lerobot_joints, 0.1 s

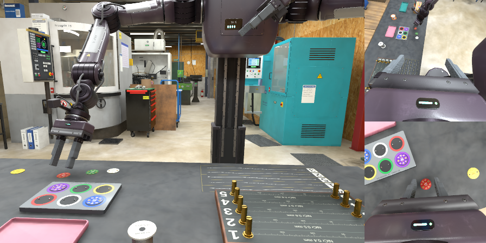R joints 57 79 -106 82 -12 -10 -73, 464 -548 39, 50 -14 -86, -27 -96 0, 46. L joints 75 53 -53 144 -64 10 -81, 305 -17 428, 5 -73 -68, -100 -6 -1, 110. Torso joints 926. Camera 1062 -185 277, -98 -4 -19, -4 100 1
{"right_j1.pos": 56.6, "right_j2.pos": 78.6, "right_j3.pos": -105.5, "right_j4.pos": 82.0, "right_j5.pos": -11.6, "right_j6.pos": -10.4, "right_j7.pos": -73.0, "right_grip.pos": 41, "left_j1.pos": 75.3, "left_j2.pos": 52.9, "left_j3.pos": -53.3, "left_j4.pos": 144.0, "left_j5.pos": -64.2, "left_j6.pos": 10.2, "left_j7.pos": -80.8, "left_grip.pos": 100, "t1.pos": 926.5}

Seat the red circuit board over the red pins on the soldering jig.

{"right_j1.pos": 57.0, "right_j2.pos": 77.2, "right_j3.pos": -107.6, "right_j4.pos": 80.5, "right_j5.pos": -10.3, "right_j6.pos": -10.1, "right_j7.pos": -72.3, "right_grip.pos": 41, "left_j1.pos": 75.3, "left_j2.pos": 52.9, "left_j3.pos": -53.3, "left_j4.pos": 144.0, "left_j5.pos": -64.2, "left_j6.pos": 10.1, "left_j7.pos": -80.8, "left_grip.pos": 100, "t1.pos": 926.8}
